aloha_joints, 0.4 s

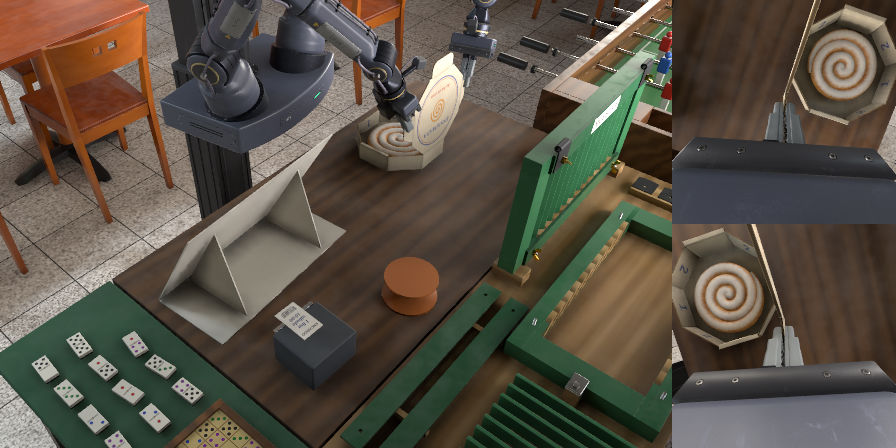R joints -11 39 4 103 -4 28 -52, 493 -26 177, 18 39 -90, 93 -38 2, 2. L joints 6 38 -9 85 13 56 -107, 535 230 182, 6 -42 -90, -100 -7 -3, 2. Torso joints 576. Base. Camera 1013 -1229 1046, -38 63 -68, 86 51 0
[0.104, 0.671, -0.151, 1.479, 0.231, 0.973, -1.866, 0.02, -0.197, 0.677, 0.072, 1.796, -0.072, 0.484, -0.912, 0.02, 0.576, 0.000, 0.000, 0.000]

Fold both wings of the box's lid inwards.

[-0.085, 0.543, -0.327, 1.809, 0.408, 0.521, -1.349, 0.00, -0.799, 0.722, -0.480, 1.938, 0.062, 0.237, -0.135, 0.00, 0.575, 0.000, 0.000, 0.000]
